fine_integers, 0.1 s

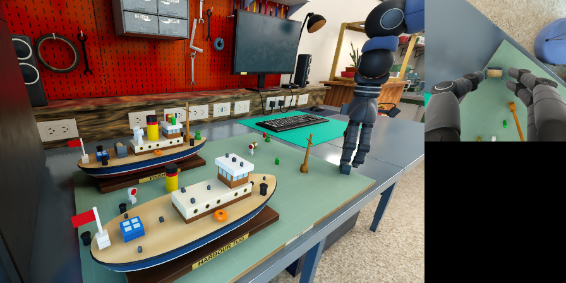R 609 -564 917, -2 2 -100, -61 79 2, 46, tips 0 -35 177, 15 33 178, -15 34 179. Camera 300 76 1174, 82 -44 -36, -47 -88 3
60888,-56387,91737,10139,-29609,-318,4616,0,-3511,17703,1517,3331,17843,-1517,3379,17861

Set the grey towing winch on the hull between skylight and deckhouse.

60905,-56447,89607,10137,-29607,-304,5199,0,-3790,17680,1517,3612,17834,-1517,3683,17851
